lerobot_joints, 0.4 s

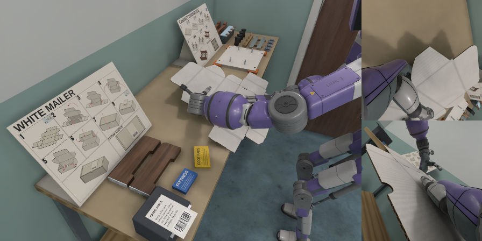R joints 15 22 -36 102 -26 -7 27, 421 -8 750, 58 24 -77, 56 56 60, 29, tips 54 104 74, 26 143 98, 5 153 102, -17 145 97. L joints 76 36 -58 54 119 -63 68, 600 129 888, -4 -100 0, -36 1 93, 62, tips 15 -8 125, 21 -86 125, 4 -85 125, -12 -86 122. Torso joints 444. Base. Camera 318 951 1455, 34 -69 -63, -90 -43 -1
{"right_j1.pos": 14.7, "right_j2.pos": 22.2, "right_j3.pos": -36.0, "right_j4.pos": 102.2, "right_j5.pos": -26.0, "right_j6.pos": -7.5, "right_j7.pos": 27.2, "right_grip.pos": 30, "right_thumb_x.pos": 54.3, "right_thumb_y.pos": 104.0, "right_thumb_z.pos": 74.2, "right_index_x.pos": 26.5, "right_index_y.pos": 142.6, "right_index_z.pos": 98.4, "right_middle_x.pos": 4.6, "right_middle_y.pos": 153.4, "right_middle_z.pos": 102.1, "right_ring_x.pos": -17.5, "right_ring_y.pos": 144.6, "right_ring_z.pos": 97.1, "left_j1.pos": 76.1, "left_j2.pos": 36.5, "left_j3.pos": -58.3, "left_j4.pos": 54.0, "left_j5.pos": 119.2, "left_j6.pos": -62.5, "left_j7.pos": 68.0, "left_grip.pos": 65, "left_thumb_x.pos": 15.2, "left_thumb_y.pos": -8.0, "left_thumb_z.pos": 124.6, "left_index_x.pos": 21.2, "left_index_y.pos": -85.6, "left_index_z.pos": 125.2, "left_middle_x.pos": 4.3, "left_middle_y.pos": -85.2, "left_middle_z.pos": 125.3, "left_ring_x.pos": -12.4, "left_ring_y.pos": -86.1, "left_ring_z.pos": 121.6, "t1.pos": 444.2, "forward.pos": 0.0, "left.pos": 0.0, "turn_left.pos": 0.0}

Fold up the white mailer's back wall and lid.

{"right_j1.pos": 28.8, "right_j2.pos": 35.0, "right_j3.pos": -52.2, "right_j4.pos": 110.7, "right_j5.pos": -6.7, "right_j6.pos": -30.4, "right_j7.pos": 34.0, "right_grip.pos": 29, "right_thumb_x.pos": 55.3, "right_thumb_y.pos": 103.5, "right_thumb_z.pos": 74.3, "right_index_x.pos": 26.4, "right_index_y.pos": 143.2, "right_index_z.pos": 96.6, "right_middle_x.pos": 4.0, "right_middle_y.pos": 152.6, "right_middle_z.pos": 102.8, "right_ring_x.pos": -18.1, "right_ring_y.pos": 145.5, "right_ring_z.pos": 97.1, "left_j1.pos": 69.8, "left_j2.pos": 40.3, "left_j3.pos": -54.2, "left_j4.pos": 63.2, "left_j5.pos": 119.5, "left_j6.pos": -54.2, "left_j7.pos": 60.1, "left_grip.pos": 65, "left_thumb_x.pos": 15.3, "left_thumb_y.pos": -7.9, "left_thumb_z.pos": 124.5, "left_index_x.pos": 21.2, "left_index_y.pos": -84.5, "left_index_z.pos": 125.3, "left_middle_x.pos": 4.4, "left_middle_y.pos": -85.1, "left_middle_z.pos": 125.3, "left_ring_x.pos": -12.4, "left_ring_y.pos": -86.4, "left_ring_z.pos": 121.6, "t1.pos": 444.2, "forward.pos": -0.2, "left.pos": 0.0, "turn_left.pos": 0.0}
